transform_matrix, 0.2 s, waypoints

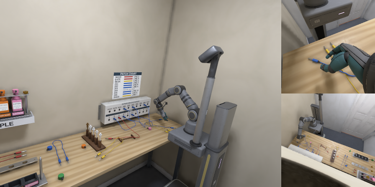R 394 -88 101, -24 -66 -71, -63 66 -41, 15, tips 13 20 104, 13 58 105, 5 37 62. Base. Camera -503 1244 777, 68 -68 -26, -68 -73 11
matrix: -0.739 -0.629 -0.240 0.394 -0.349 0.663 -0.663 -0.088 0.576 -0.406 -0.709 0.101; gripper: 0.015; thumb: 0.013 0.020 0.104; index: 0.013 0.058 0.105; middle: 0.005 0.037 0.062
base: 0.000 0.000 0.000

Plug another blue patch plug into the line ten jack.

matrix: -0.602 -0.710 -0.366 0.383 -0.521 0.696 -0.494 -0.098 0.606 -0.107 -0.789 0.077
